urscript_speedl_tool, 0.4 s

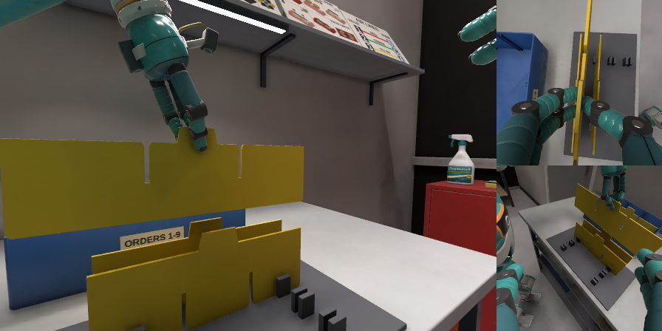R 193 -81 127, -82 52 25, 16 -20 97, 126, tips 0 -75 146, 12 74 147, -12 74 147. L -71 -13 312, 31 91 27, 52 8 -85, 0, tips 0 8 144, 12 -6 145, -12 -6 146. Base. Camera 237, 0 7 100, 100 0 0

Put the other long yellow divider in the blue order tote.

speedl(in_tool([0.000, 0.000, 0.000, 0.00, 0.00, 0.00]), a=5) # right
rq_move(0) # right
set_thumb([0.000, 0.000, 0.000]) # right
set_index([0.000, 0.000, 0.000]) # right
set_middle([0.000, 0.000, 0.000]) # right
speedl(in_tool([-0.036, -0.219, 0.000, -0.01, -0.03, 0.01]), a=5) # left
rq_move(255) # left
set_thumb([0.000, 0.000, 0.000]) # left
set_index([0.000, 0.000, 0.000]) # left
set_middle([0.000, 0.000, 0.000]) # left
set_base([0.000, 0.000, 0.000])
